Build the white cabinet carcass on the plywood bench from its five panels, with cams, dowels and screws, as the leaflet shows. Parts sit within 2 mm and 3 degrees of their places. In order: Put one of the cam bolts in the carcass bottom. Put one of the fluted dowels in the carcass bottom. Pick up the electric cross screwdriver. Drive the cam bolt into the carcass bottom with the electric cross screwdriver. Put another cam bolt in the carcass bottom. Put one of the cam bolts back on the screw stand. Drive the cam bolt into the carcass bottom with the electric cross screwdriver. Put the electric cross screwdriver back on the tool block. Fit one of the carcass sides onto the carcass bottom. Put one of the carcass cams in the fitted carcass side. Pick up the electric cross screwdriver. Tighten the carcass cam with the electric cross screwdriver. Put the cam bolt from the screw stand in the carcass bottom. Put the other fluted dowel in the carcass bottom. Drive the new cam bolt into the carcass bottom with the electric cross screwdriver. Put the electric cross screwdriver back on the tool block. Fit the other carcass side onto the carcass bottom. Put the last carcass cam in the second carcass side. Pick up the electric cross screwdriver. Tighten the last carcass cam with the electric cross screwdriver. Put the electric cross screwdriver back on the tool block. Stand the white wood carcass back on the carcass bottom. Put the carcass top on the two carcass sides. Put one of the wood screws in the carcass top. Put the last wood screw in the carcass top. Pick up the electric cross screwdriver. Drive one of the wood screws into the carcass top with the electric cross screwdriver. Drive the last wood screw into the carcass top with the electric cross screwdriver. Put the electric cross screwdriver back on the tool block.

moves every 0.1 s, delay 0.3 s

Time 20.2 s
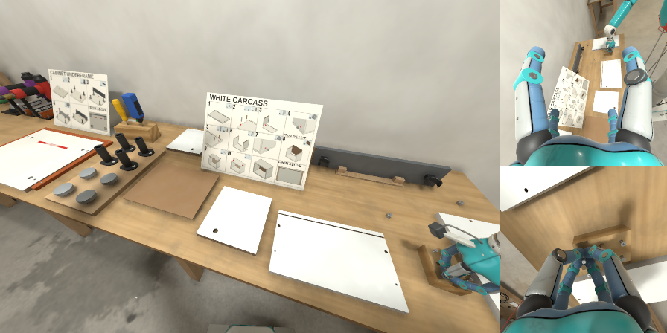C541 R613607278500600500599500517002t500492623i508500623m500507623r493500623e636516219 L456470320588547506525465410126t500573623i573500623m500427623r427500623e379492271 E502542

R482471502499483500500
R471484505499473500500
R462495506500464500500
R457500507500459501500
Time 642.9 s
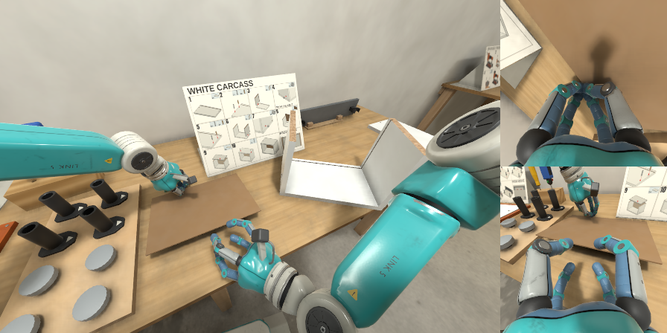C541 R488589288426525562555576534045t500471623i529500623m500529623r471500623e573530286 L447602335510593536552526419000t500505621i504500622m500495623r496500622e416512261 E485542

Li499500501m500502500r501500501
Lt500498501
Lt500497501
R499498501t500504500i496500500m500496500r504500500 Lt500494496i485500492m500515492r514500492
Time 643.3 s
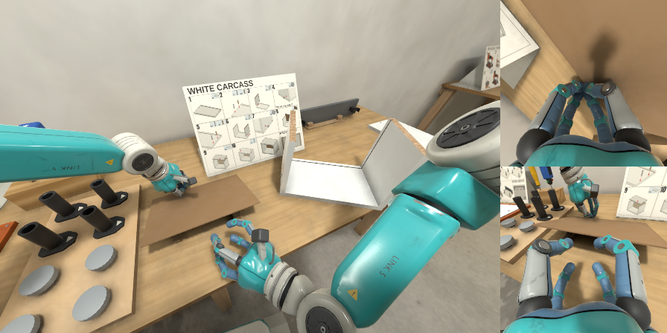C541 R488589288426525562555576534045t500471623i529500623m500529623r471500623e573530286 L447603335510593536552526419001t500507622i507500624m500492624r494500624e417512261 E485542

R496497504498500499500t500506498i491500497m500491497r509500497 L500501499t500478483i464500469m500536469r536500469
R491495507497499499500t500520492i472500487m500472487r528500487 Lt500467466i454500441m500546442r546500441
R486493511495498498500t500505499i492500498m500492498r508500498 Lt500464461i455500431m500545432r545500432
R483492513494498498500t500513494i482500491m500482491r518500491 Lt500465462m500544433
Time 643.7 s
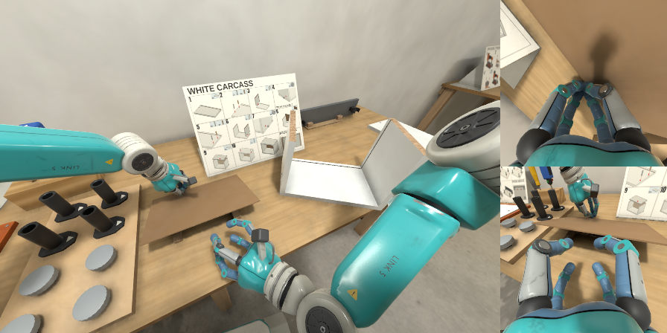C541 R488589288426525562555576534044t500472623i529500623m500529623r471500623e573530287 L447603335510593536552526419000t500506624i507500625m500492625r493500625e417512261 E485542

R483495515495499498500t500490504i514500506m500514506r486500506 Lt500466464i456500432m500544434r544500433
R483499514497500499500t500491504r487500506
R482503514
R483505513
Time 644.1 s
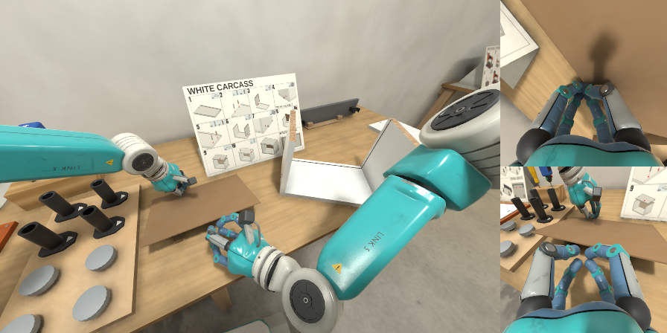C541 R482587292426531559556577530014t500484619i511500618m500511617r489500617e571526291 L447603335510593536552526419000t500504621i505500624m500495623r495500623e417512261 E485542

R486505511i503500501m500503501
R490504508 Lt500468467i457500438m500543440r543500439
Rr499500500 Lt500472473i459500449m500541450r541500450
Lt500477480i463500461m500537462r537500462
